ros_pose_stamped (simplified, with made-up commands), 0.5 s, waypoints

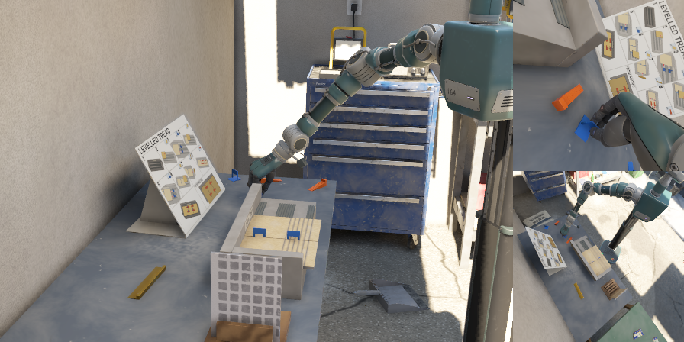R 395 -616 34, 3 -31 -95, 100 7 0, 0, tips 15 38 125, 24 53 126, 6 53 126, -10 40 66, -22 39 60. Base. Camera 1114 1320 809, -32 -89 -32, -94 34 1
pose: {position: {x: 0.3947, y: -0.6156, z: 0.0342}, orientation: {x: 0.672, y: 0.723, z: -0.107, w: 0.118}}
gripper: {position: 0.0000}
thumb: {thumb_x: 0.0152, thumb_y: 0.0380, thumb_z: 0.1250}
index: {index_x: 0.0238, index_y: 0.0532, index_z: 0.1259}
middle: {middle_x: 0.0059, middle_y: 0.0526, middle_z: 0.1257}
ring: {ring_x: -0.0097, ring_y: 0.0397, ring_z: 0.0655}
little: {little_x: -0.0215, little_y: 0.0392, little_z: 0.0598}
base: {forward: 0.0000, left: 0.0000, turn_left: 0.000}

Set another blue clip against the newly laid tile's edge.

pose: {position: {x: 0.3936, y: -0.6088, z: 0.0662}, orientation: {x: 0.660, y: 0.733, z: -0.118, w: 0.117}}
thumb: {thumb_x: 0.0162, thumb_y: 0.0527, thumb_z: 0.1187}
index: {index_x: 0.0225, index_y: 0.0474, index_z: 0.1225}
middle: {middle_x: 0.0060, middle_y: 0.0481, middle_z: 0.1222}
ring: {ring_x: -0.0097, ring_y: 0.0400, ring_z: 0.0607}
little: {little_x: -0.0202, little_y: 0.0397, little_z: 0.0549}
base: {forward: 0.0001, left: 0.0000, turn_left: 0.000}
